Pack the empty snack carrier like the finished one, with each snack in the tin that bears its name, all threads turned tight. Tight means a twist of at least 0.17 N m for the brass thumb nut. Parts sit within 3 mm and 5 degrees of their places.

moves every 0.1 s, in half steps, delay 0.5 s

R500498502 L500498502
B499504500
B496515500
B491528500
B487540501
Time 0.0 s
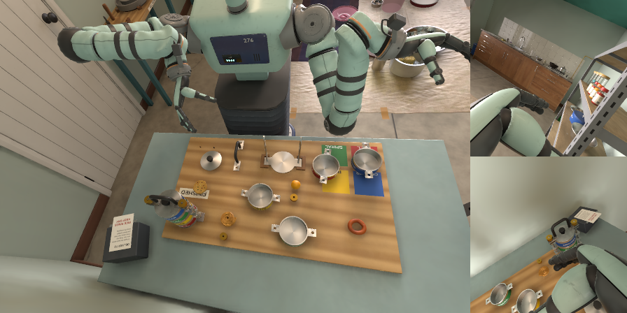C559 R455615349573549451432543441081t513490603i518589604m503590605e369580398 L593597342549527417414499448081t513510603i518411604m503411605e555659363

B485550501
B484555501
B484554501
B485550500
B487543500
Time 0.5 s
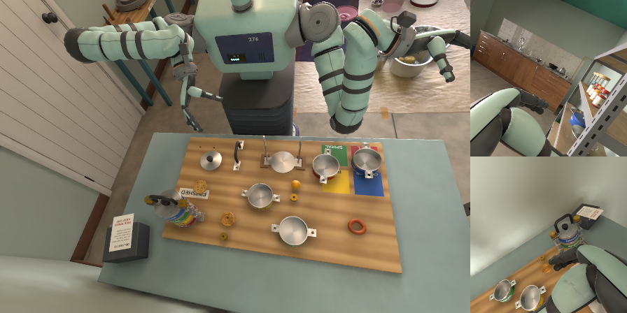C559 R462616349573548451432543441081t513490603i518589604m503590605e375580399 L600596343550526417414500448081t513510603i518411604m503411605e561659364

B490533501
B494519501
hold
hold
L488492502
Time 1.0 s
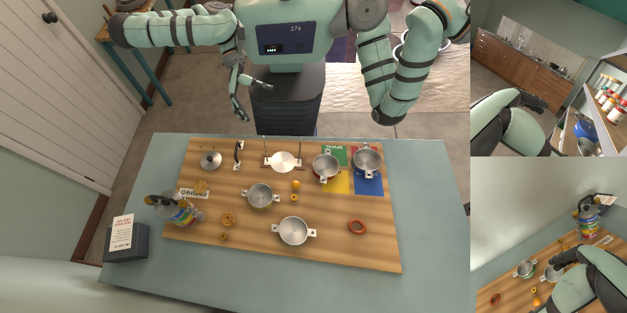C559 R493615353572549451432543441081t513490603i518589604m503590605e405580402 L631597347550527417414499448081t513510603i518411604m503411605e591659367

hold
hold
hold
hold
hold
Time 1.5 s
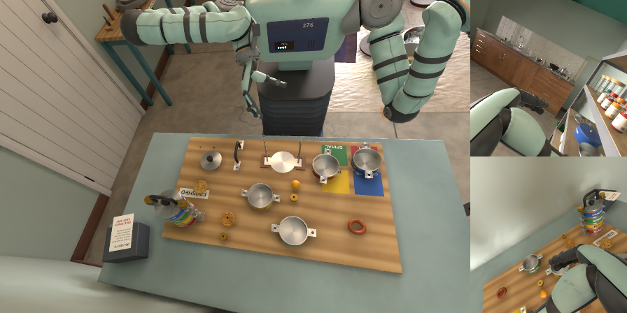C559 R501615354573548452432543441081t513490603i518589604m503590605e414581404 L639596348550527417414499448081t513510603i518411604m503411605e601659368

hold
hold
L500496502
L500490490502508494500
L495480466506522480500
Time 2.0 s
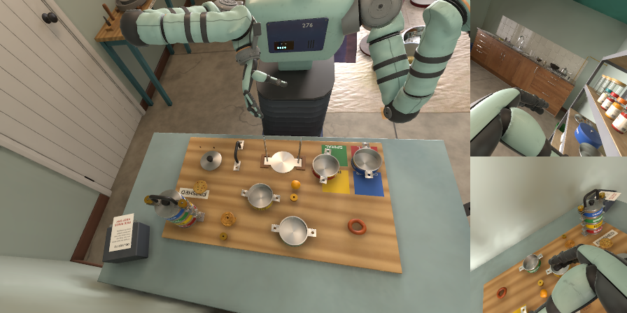C559 R502615354573549452432543441081t513490603i518589604m503590605e415580403 L640597349550527418415499448081t513510603i518411604m503411605e601659369

L485474438509538466500e555512529
L468474415517556456500e577512540
L444486397525572447500e591506552
L416512392531586445500e603498566
L392546404539598447500e612488578
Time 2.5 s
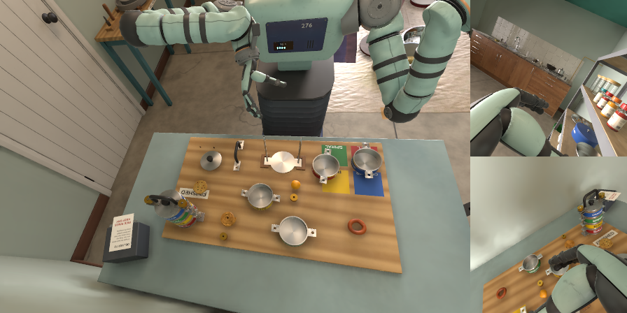C559 R501615354573549452432543441081t513490603i518589604m503590605e415580403 L639595346547526416412503452081t513510603i518411604m503411605e602659369

L379582432545604457500e610472584
L375610468549604473500e606456586
L386618506552598489500e594444584
L405610538552586505500e579434574
L425590553548570517500e563430563
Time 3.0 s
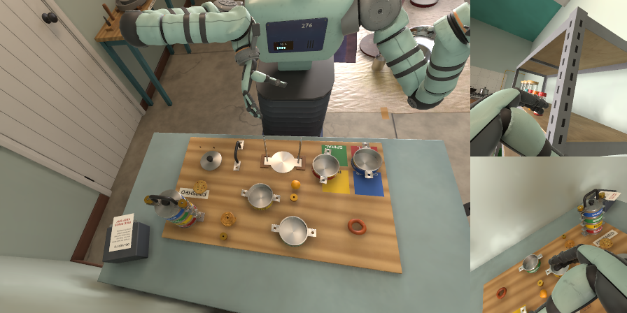C559 R501615354573549452432543441081t513490603i518589604m503590605e415580403 L622595319501535406414549517081t513510603i518411604m503410605e623660380

L443564555542552523500e547432547
L463538549537536525500e535442537
L477524536528524523500e523456526
L486510522516514516500e512470512
L494502510e506486506
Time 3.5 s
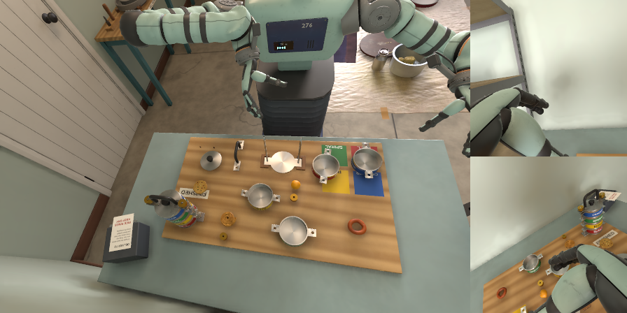C559 R502615354573549452432543441081t513490603i518589604m503590605e415580403 L590626319443570458473532591081t513510603i518411604m503410605e649648401

L498498504502502502500
hold
hold
hold
hold
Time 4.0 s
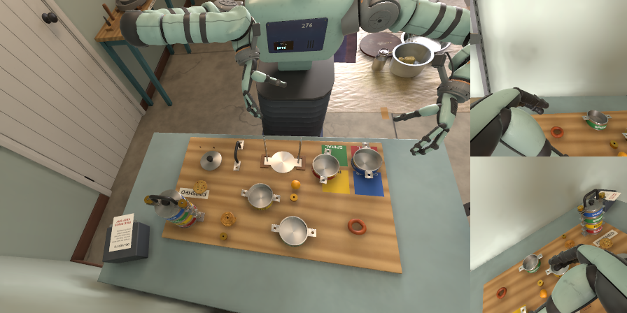C559 R502615354573549452432543441081t513490603i518589604m503590605e415580403 L582635330424564493494505600081t513510603i518411604m503410605e658634410

hold
L498494504
hold
L498494504
L498496504
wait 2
R500500504502500498500
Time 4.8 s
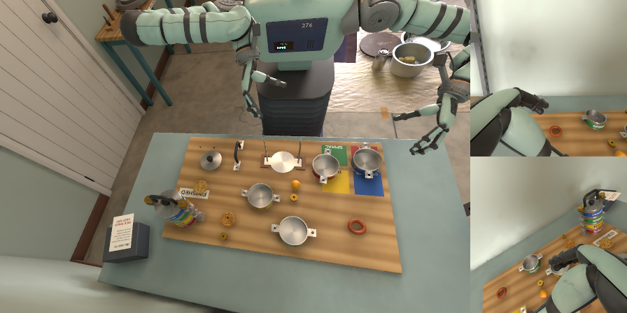C559 R502615354573549452432543441081t513490603i518589604m503590605e415580403 L582634330424564493495504600081t513510603i518411604m503410605e658633411

R504504508508500494500
R508510514514500488500
R512514520522498482500
R517518526529498473500
R521518532535500467500e486528500
R527516537541500461500e488526502
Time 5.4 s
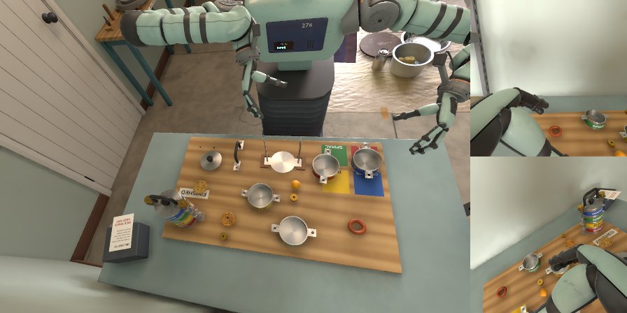C559 R502616354573548452432545441081t513490603i518589604m503590605e415580403 L582634330424564493495504600081t513510603i518411604m503410605e658633411

R531508543549502455500e484534502
R533500545557506447500e482544502
R533486547565508441500e484548504
R531470545571510435500e480554508
R527454537577516430500e478554512
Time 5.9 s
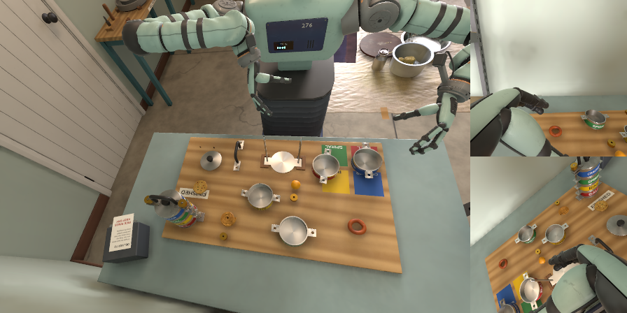C559 R507620360583542463444569454081t513490603i518589604m503590605e413586403 L582634330424564493495504600081t513510603i518411604m503410605e658633411

R517438526583520426500e476556518
R504424510586524422500e476560522
R488414492592528418500e479564526
R467412471596530416500e481564530
R445420449600530416500e483564534
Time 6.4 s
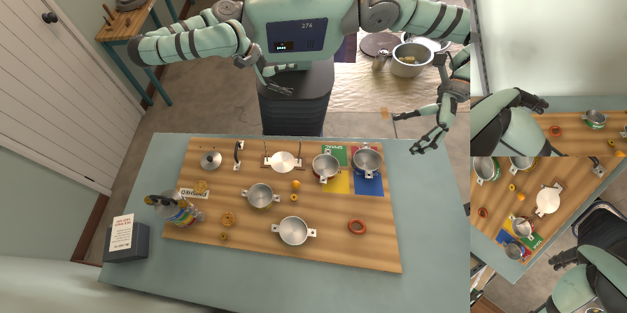C559 R517616373595507471497599514081t513490603i518589604m503590605e409597404 L582634330424564493495504600081t513510603i518411604m503410605e658633411

R425434433602532416500e485562538
R406452422604534418500e483558544
R392478416604534418500
R382504418602534420500
R377528426600534422500e489544552
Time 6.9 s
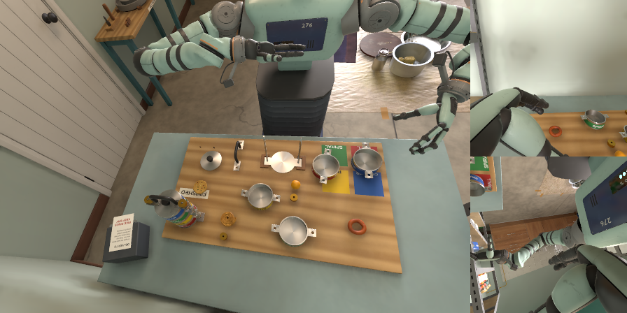C559 R513594369575478437566531568081t513490603i518589604m503590605e403612411 L582634330424564493495504600081t513510603i518411604m503410605e658633411

R379550440599532426500e493542550
R387570456595530430500e493536552
R396582476591528434500e495530552
R410584494585526438500e497524550
R424584507577524444500e497518548
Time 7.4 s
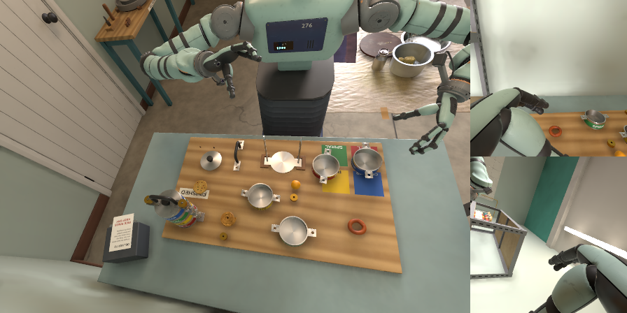C559 R484589346543513411561423518081t513490603i518589604m503590605e398625424 L582634330424564493495504600081t513510603i518411604m503410605e658633411

R436580519571522451500e499514544
R449572529565518455500e499510540
R461560535557516461500e499504536
R471550537549514467500e499500530
R479538534541510473500e499498526
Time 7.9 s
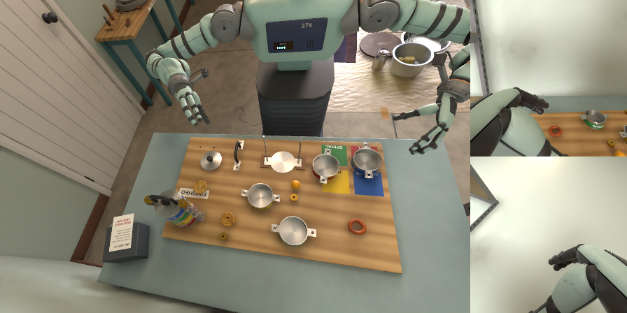C559 R456611339546557432500423436081t513490603i518589604m503590605e396632439 L581634330424564493495504600081t513510603i518411604m503410605e658633411

R485530530534506477500e500498520
R491520526526504483500e500498514
R494512520518504490500e498496510
R498506512510502494500e498494506
Re500498500
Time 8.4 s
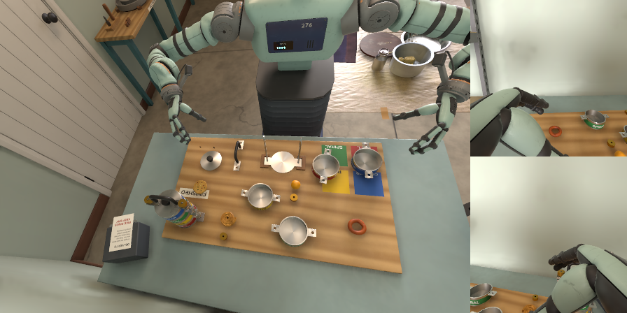C559 R445630349563566458466475409081t513490603i518589604m503590605e396635450 L581634330424564493495504600081t513510603i518411604m503410605e658633411

hold
hold
hold
hold
R500496504
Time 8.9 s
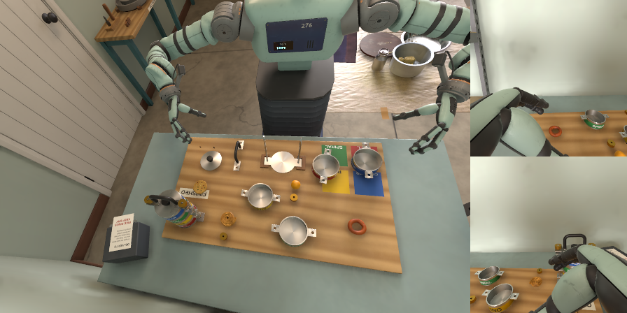C559 R443634354570564468461496408081t513490603i518589604m503590605e396634455 L581634330424564493495504600081t513510603i518411604m503410605e658633411

R500494504
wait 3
Lt500501500i500499500
Lt500506498i500493497m500496498
Lt499513493i500490494m500489494
Lt500517489i500483489m500486491
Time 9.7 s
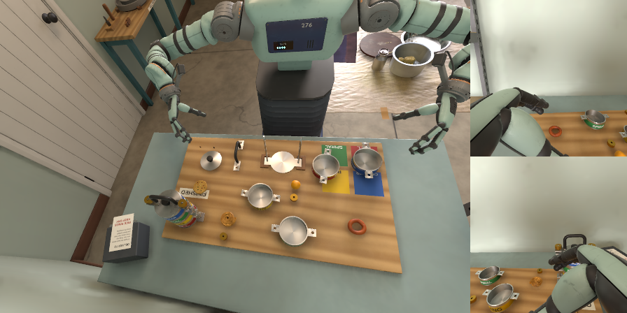C559 R443634354570564468461496408081t513490603i518589604m503590605e396634455 L581634330424564493495504600081t513510603i518411604m503410605e658633411

Lt500515488i500484488m500486490
hold
Li500496495m500492494
Lt500502498i500497496
hold
L496500502498504498500t500496505i500508506m500507506
L490506502494514494500t500490508i500512509m500512509
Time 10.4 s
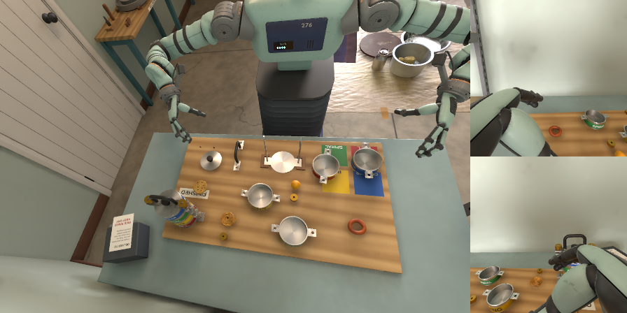C559 R443634354570564468461496408081t513490603i518589604m503590605e396634455 L581634330424564493495504600081t512528592i518394595m503395596e658633411

L480514502488526490500t500489508i500512509m500513509
L470524505484538486500t500491506i500506504m500506504
L464530505480546482500i500504503m500505503
L460532505478552480500t500496502e471538457
L458532505478554480500t500501500i500503502m500502501e465538451
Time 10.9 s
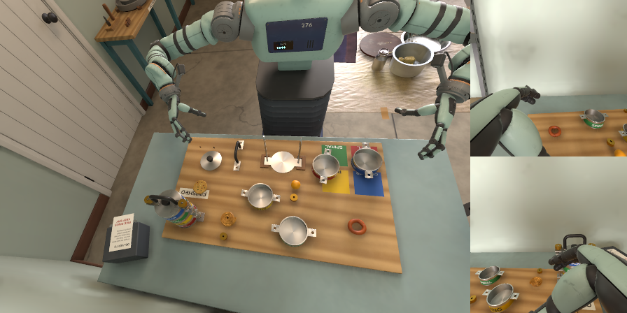C559 R443634354570564468461496408081t513490603i518589604m503590605e396634455 L581635330424565495498505600081t512529592i518394593m503393594e658633410

L456532507478554480500t500495501i500510503m500505501
L456534507476554478500t500502499i500501500m501500500
L458534507476554478500t500498500i500501500m500501500
L458532507476554480500t500501500i500495498m500498500
L458532507476552480500
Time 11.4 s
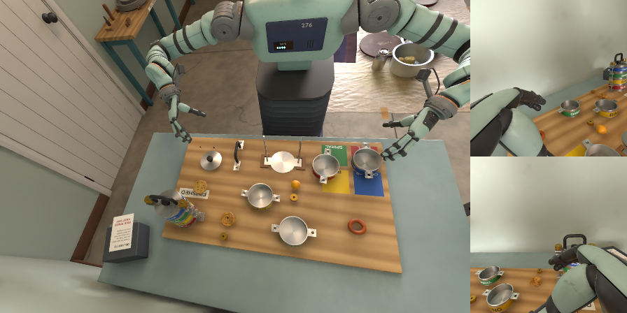C559 R443634354570564468461496408081t513490603i518589604m503590605e396634455 L572643332436576511539520590081t512517600i518404601m503404602e653640402

L456534507478552478500
L456532509478552478500e449510447
L458532509478554480500
L458534509478554480500
L458532509478550480500
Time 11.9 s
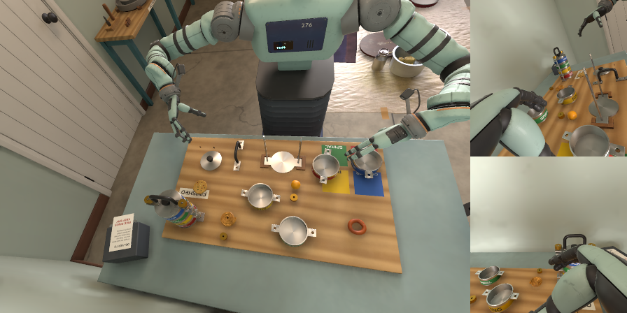C559 R443634354570564468461496408081t513490603i518589604m503590605e396634455 L560654333461590519582525551081t512516600i518407601m504405602e643646389

L460530511478548482500
L468524511482540486500
L480516506488528490500
L490508504492516494500
hold
